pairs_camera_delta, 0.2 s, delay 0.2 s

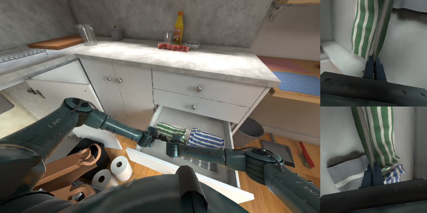R 107 227 686, 23 16 96, 28 -96 9, 3. L -31 192 724, 23 16 96, -27 96 -9, 4. Base. Head 12 42. Camera 1144, 0 -74 -67

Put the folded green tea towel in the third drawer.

R: position x=+1 y=-3 z=-2 grip=+25 | L: position x=+1 y=-3 z=-2 rotation rx=+0.0 ry=-0.3 rz=+0.4 grip=+24 | base forward=+0 left=+0 turn_left=+0.0 | head pan=+0.2 tilt=+0.0
